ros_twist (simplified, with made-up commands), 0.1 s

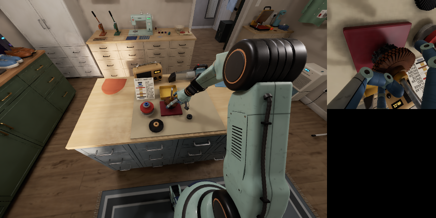R 553 61 84, 24 40 -89, 45 76 46, 102, tips 0 27 98, 65 38 147, -65 37 147. Base. Head -6 51. Camera 46 202 667, 62 -7 -78, -11 -99 0

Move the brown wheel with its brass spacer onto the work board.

twist: {linear: {x: 0.000, y: 0.000, z: 0.000}, angular: {x: 0.00, y: 0.00, z: 0.00}}
gripper: {position: 0.102}
thumb: {thumb_x: 0.000, thumb_y: 0.010, thumb_z: 0.012}
index: {index_x: 0.000, index_y: 0.000, index_z: 0.000}
middle: {middle_x: 0.000, middle_y: 0.000, middle_z: 0.000}
cmd_vel: {linear: {x: 0.000, y: 0.000}, angular: {z: 0.00}}
head: {pan: 0.00, tilt: 0.00}
